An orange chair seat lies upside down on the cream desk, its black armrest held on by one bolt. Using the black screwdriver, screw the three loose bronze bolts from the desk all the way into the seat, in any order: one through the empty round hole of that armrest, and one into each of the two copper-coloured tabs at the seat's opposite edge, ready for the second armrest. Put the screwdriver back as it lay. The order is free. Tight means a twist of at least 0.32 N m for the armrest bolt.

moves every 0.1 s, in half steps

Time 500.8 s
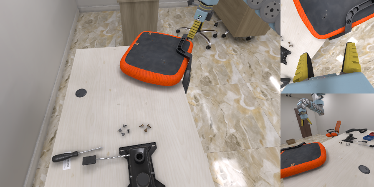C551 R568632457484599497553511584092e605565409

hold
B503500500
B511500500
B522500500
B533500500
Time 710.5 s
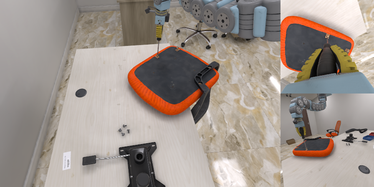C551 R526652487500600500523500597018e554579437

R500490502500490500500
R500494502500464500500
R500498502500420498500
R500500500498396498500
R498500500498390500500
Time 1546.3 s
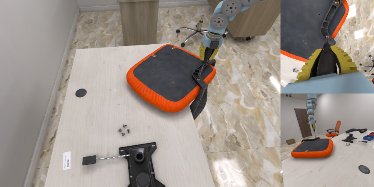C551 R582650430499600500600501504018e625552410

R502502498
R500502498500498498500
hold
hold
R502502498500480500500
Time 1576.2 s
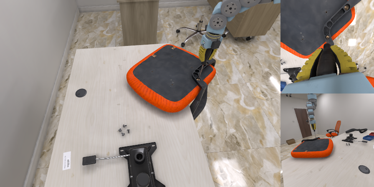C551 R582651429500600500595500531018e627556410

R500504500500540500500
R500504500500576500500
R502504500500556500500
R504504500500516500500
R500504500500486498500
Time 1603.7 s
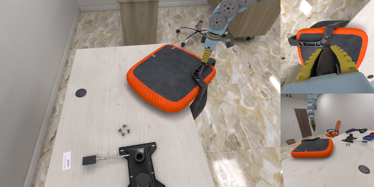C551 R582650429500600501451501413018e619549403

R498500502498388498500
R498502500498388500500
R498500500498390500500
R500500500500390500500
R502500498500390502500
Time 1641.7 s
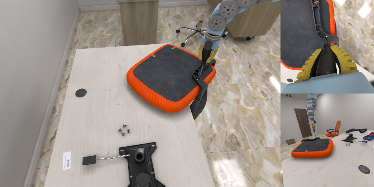C551 R582652430500600500583500444018e621552407

R502502498500616500500
R502502498500616500500
R502502500498616500500
R502502502498616500500
R502502500500614500500
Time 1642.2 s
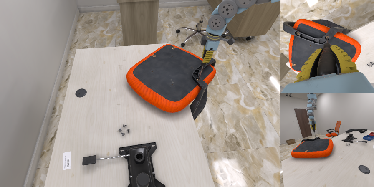C551 R582652430500600499476499403018e619553404

R502502498500614500500
R502502498500616500500e499524472
R502502496502616500500
R502504498502614500500
R500504500500614500500
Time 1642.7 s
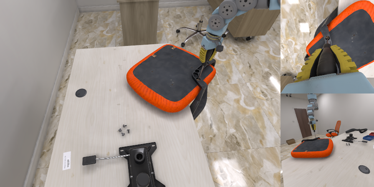C551 R583652430500600499403500476018e620558398

R500504500500612500500
R500504498502610500500
R500502498502610500500
R500502498502610500500
R500502500500610500500
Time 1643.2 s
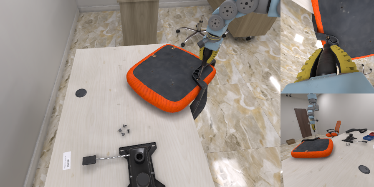C551 R582653429500600500431500573018e621564394

R502502500500608500500
R502502500500606500500
R500502500500582498500
R500502500500538498500
hold
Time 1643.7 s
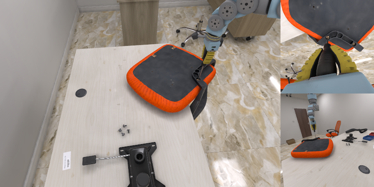C551 R582653429500600500502500600018e621564394

hold
R502498500500488500500
R502494500500476500500
R500492500500482498500
R500492500500486498500
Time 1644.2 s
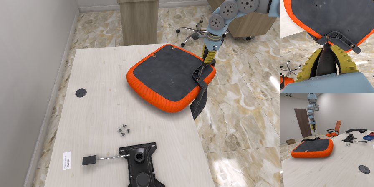C551 R582652429500600500491500600018e621563394

R500496502500454500500
R498498500500416500500
R498498500500398500500
R498498500500396500500
R500498500500396500500
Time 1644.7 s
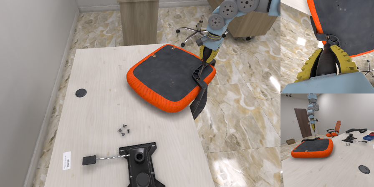C551 R582651429500600500425500567018e621562394

R500500500500394500500
R500500502498392500500e494480517
R498500502498392498500
R500498498500390500500
R500500498500390500500
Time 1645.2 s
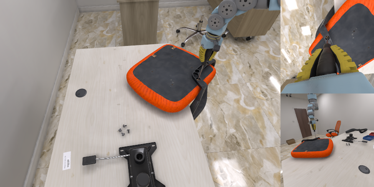C551 R582652429501600500402501480018e619557398

R498496502498390500500
R502498504498388500500
R496496502498388500500
R498498500498390500500
R500500500498390500500
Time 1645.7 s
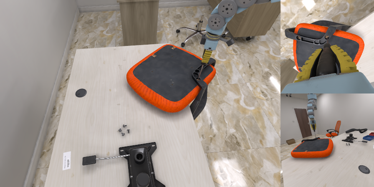C551 R582651429501600500472500404018e619552404

R500498502498390500500
R498500500498390500500
R502502502498390502500
R502500502498390502500
R498498500500390500500
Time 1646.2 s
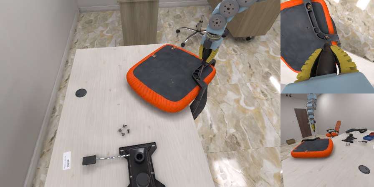C551 R582651430501600500577499437018e621551408

R498502498500390500500
R500502500498390500500
R502500502498424500500
R500498500498470502500
hold
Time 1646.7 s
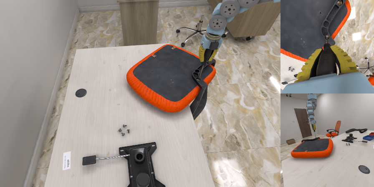C551 R582652429501600500600499509018e624554409

hold
R498500500500506500500
R500502500
R500502500500476500500
R500504500500446500500
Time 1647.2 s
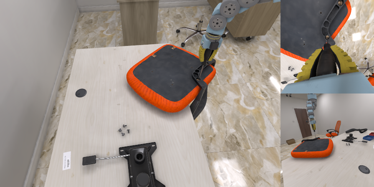C551 R582652430501600500599499515018e625555410

R502504498500458502500
R504504498500492500500
R506504499500542500500
R504504500500578500500
R502504502498558498500
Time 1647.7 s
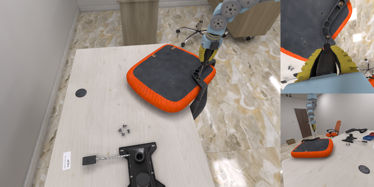C551 R582652430499600500600501502018e624553409

R502504498500518498500
R504504500500486500500
R502504500500470498500
R502504500500478498500
hold
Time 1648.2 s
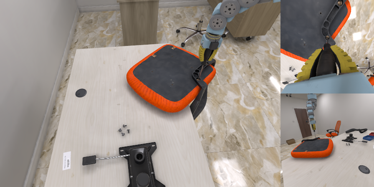C551 R582652430500600500600500508018e624555409

R502504500500498500500
R502504500
R502504498500496500500
R502504498500474500500
R502504500498454500500
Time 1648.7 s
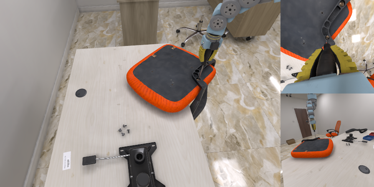C551 R582652429500600501599500514018e625555409

R500504502498466500500
R500504500500496500500
R500504498502542500500
R500504502500576500500
R502504500500556500500
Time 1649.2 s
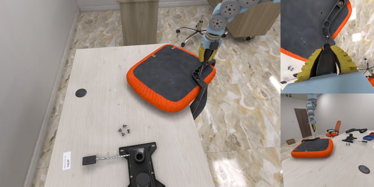C551 R582652430500600500600500502018e624555409

R500500500500512500500
R498498498500458498500e502504500
R500498498500424500500
R500498498500446500500
R500498502498488500500
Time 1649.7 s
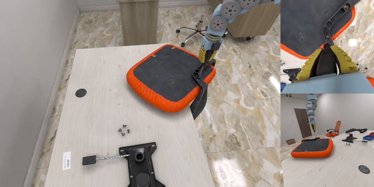C551 R582653429500600500595500531018e625555409

R498498502498540500500
R498498502500576500500
R498498498502556500500
R500498500500516500500
R502498500500486500500
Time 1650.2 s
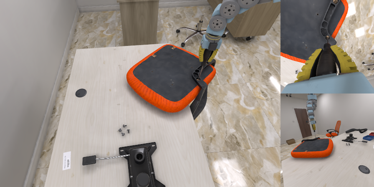C551 R582652430500600500600500494018e623554409

R502498500500470500500
R498500500500476498500
hold
hold
hold
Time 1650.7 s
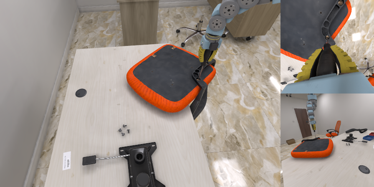C551 R582653429501600500600499509018e624556409

hold
hold
R500500500
R502502500500504502500
R502502500500526502500
R500502500500550500500
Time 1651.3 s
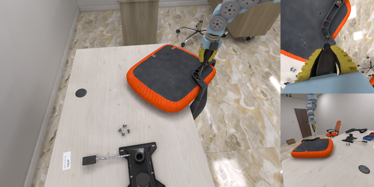C551 R582653430500600500600500500018e624554410

R498502500500560498500
R502502500500562500500
R500502498502564500500
R502502500500560500500
R502502498500544500500
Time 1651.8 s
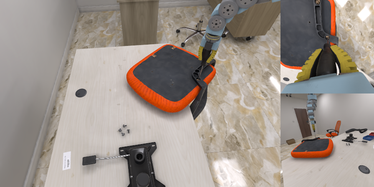C551 R582653430501600500583500445018e621553408

R500502498500528500500
R500502498500522500500
R500502502498522500500
R500502502498522500500
R500502500500520500500
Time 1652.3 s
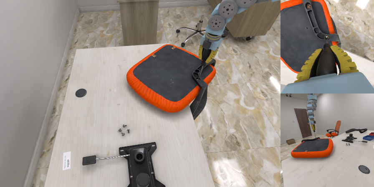C551 R582653430500600499568499427018e621553408

R500502496502520500500
R500502500500520500500
R500502502498520500500
R502502502498522502500
R504502498500522502500
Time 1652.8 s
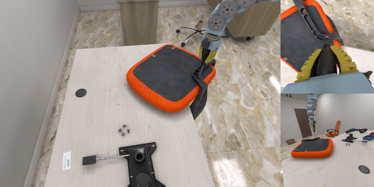C551 R582653430500600500552499415018e620552407

R500502498500524500500
R498502498500538498500
R500502500500552500500
R502502500500544502500
R500502498500528500500
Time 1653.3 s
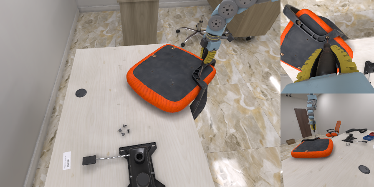C551 R582653430500600500519500402018e620552406

R500502498500522500500
R500502500500520500500
R500502502498520500500
R502502498500522502500
R502502500500522502500
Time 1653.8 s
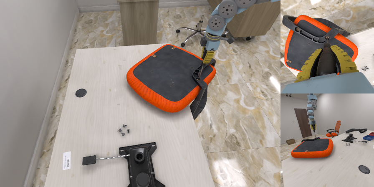C551 R582653430501600500501500400018e619552405

R500502498500520500500
R500502498500520500500
R500502498500520500500
R500502502498520500500
R500502502498524500500
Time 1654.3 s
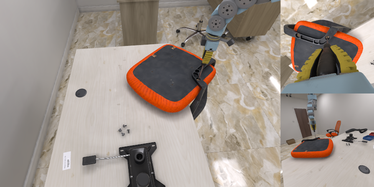C551 R582653430501600500479500402018e619552405

R502502500500540502500
R504502498500552502500
R500502498500544500500
R498502498500530498500
R500502500500522500500
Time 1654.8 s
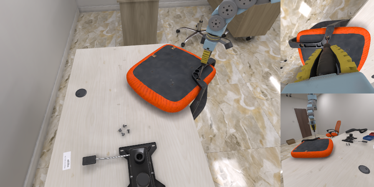C551 R582653430501600500447500415018e619553403

R502502500500520502500
R500502500500520500500
R500502500500524500500
R498502500500538500500
R498502500500554500500
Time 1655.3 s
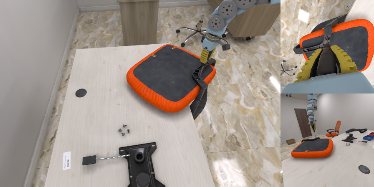C551 R582653430501600500426501433018e619554402

R502502500500562502500
R502502502500560502500
R500502502500544500500
R500502500502530500500
R500502500502522500500
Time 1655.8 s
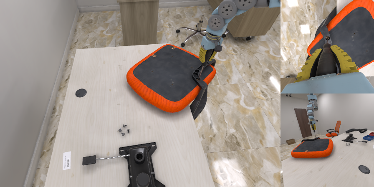C551 R583653430500600499404500474018e619556400

R500502500502520500500
R500502502500522500500
R500502502500524500500
R500502502500538500500
R500502500502554500500
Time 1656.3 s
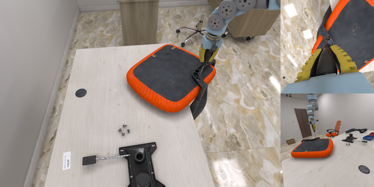C551 R582653430501600499400501499018e620559398

R500502500502562500500
R500502500502560500500
R504502502500544502500
R500502500502530500500
R498502500502522498500
